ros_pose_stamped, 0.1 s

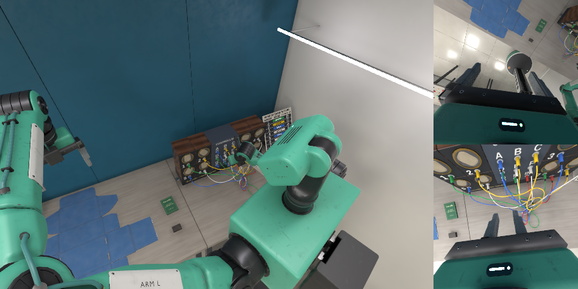R 511 -284 298, 47 -15 -87, -28 -96 1, 32. L 528 398 780, 0 0 -100, 0 -100 0, 110. Base. Camera -34 391 1283, 50 -50 -70, -70 -71 1
right_pose: {position: {x: 0.5106, y: -0.2839, z: 0.2984}, orientation: {x: 0.958, y: -0.137, z: 0.249, w: 0.040}}
right_gripper: {position: 0.0317}
left_pose: {position: {x: 0.5281, y: 0.3982, z: 0.7798}, orientation: {x: 1.000, y: 0.000, z: -0.001, w: 0.001}}
left_gripper: {position: 0.1100}
base: {forward: 0.0000, left: 0.0000, turn_left: 0.000}

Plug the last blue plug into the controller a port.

finished: true
